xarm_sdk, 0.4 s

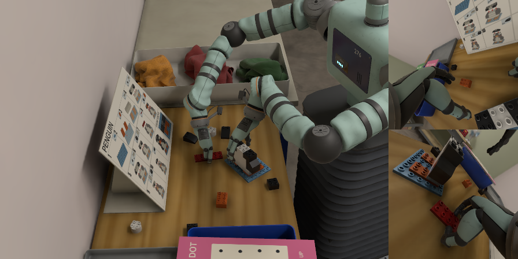R 518 -119 -2, 1 2 -100, 19 98 2, 17, tips 14 18 90, 14 58 92, 5 38 53. L 463 31 143, 0 -1 -100, -87 -50 0, 71, tips 12 3 104, 19 -80 105, 5 -81 105. Base. Camera 857 950 1083, -21 -73 -65, -94 33 -7
right.set_servo_cartesian([517.6, -118.8, -2.4, 178.7, 0.1, 169.0])
right.set_gripper_position(178)
right.move_thumb(14.0, 18.3, 90.5)
right.move_index(14.1, 57.8, 91.6)
right.move_middle(5.1, 37.7, 53.2)
left.set_servo_cartesian([463.0, 30.7, 142.6, 179.8, -0.3, -60.0])
left.set_gripper_position(745)
left.move_thumb(12.2, 2.6, 104.4)
left.move_index(19.5, -80.4, 105.5)
left.move_middle(5.3, -80.7, 104.8)
base.move(0.0, 0.0, 0.0)

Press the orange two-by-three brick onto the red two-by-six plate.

right.set_servo_cartesian([518.0, -118.7, -6.2, 178.6, 0.0, 169.0])
right.set_gripper_position(16)
right.move_thumb(14.3, 31.2, 85.9)
right.move_index(16.5, 43.1, 85.0)
right.move_middle(5.1, 37.7, 53.1)
left.set_servo_cartesian([528.0, 71.4, 116.8, 179.9, 0.2, -42.9])
left.set_gripper_position(752)
left.move_thumb(12.2, 2.9, 104.4)
left.move_index(19.4, -80.8, 105.4)
left.move_middle(5.3, -81.2, 104.7)
base.move(0.0, 0.1, 0.0)
